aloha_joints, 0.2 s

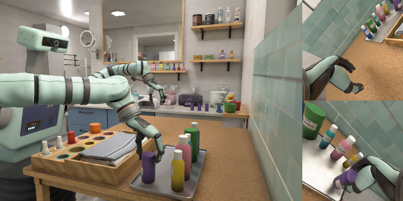R joints 113 55 -87 84 -132 83 -135, 676 -155 79, 0 0 -100, 98 -17 0, 31, tips 13 16 104, 18 60 105, 3 59 105. L joints 142 102 -114 110 115 -69 45, 534 348 154, 0 1 -100, -98 18 0, 42, tips 13 -12 105, 18 -66 106, 4 -67 105. Torso joints 144. Base. Camera 859 -653 307, -33 93 -14, 94 33 0
[2.473, 1.781, -1.982, 1.928, 2.014, -1.207, 0.781, 0.52, 0.013, -0.012, 0.105, 0.018, -0.066, 0.106, 0.004, -0.067, 0.105, 1.970, 0.964, -1.517, 1.471, -2.306, 1.448, -2.349, 0.39, 0.013, 0.016, 0.104, 0.018, 0.060, 0.105, 0.003, 0.059, 0.105, 0.144, 0.000, 0.000, 0.000]

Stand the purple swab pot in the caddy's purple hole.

[2.473, 1.781, -1.982, 1.928, 2.014, -1.206, 0.781, 0.52, 0.012, -0.012, 0.105, 0.018, -0.066, 0.106, 0.004, -0.067, 0.105, 2.003, 0.974, -1.517, 1.478, -2.292, 1.477, -2.370, 0.21, 0.014, 0.032, 0.101, 0.018, 0.049, 0.103, 0.004, 0.055, 0.104, 0.145, 0.000, 0.000, 0.000]
